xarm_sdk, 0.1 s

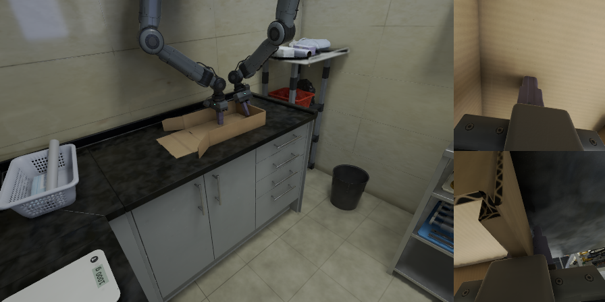R 221 -70 832, -31 -34 -89, 65 -76 6, 16. L 139 86 815, 0 0 -100, -76 -65 0, 0. Base. Camera -1046 -55 1338, 86 8 -51, 6 -100 -6
right.set_servo_cartesian([221.2, -69.5, 831.7, 176.1, 27.1, 38.9])
right.set_gripper_position(142)
left.set_servo_cartesian([139.4, 86.3, 814.9, -179.9, -0.2, -49.6])
left.set_gripper_position(0)
base.move(0.0, 0.0, 0.0)

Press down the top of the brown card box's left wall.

right.set_servo_cartesian([221.5, -70.4, 831.7, 175.5, 27.3, 38.5])
right.set_gripper_position(296)
left.set_servo_cartesian([137.4, 87.7, 806.9, -179.9, -0.1, -49.5])
base.move(-0.1, 0.1, 0.0)
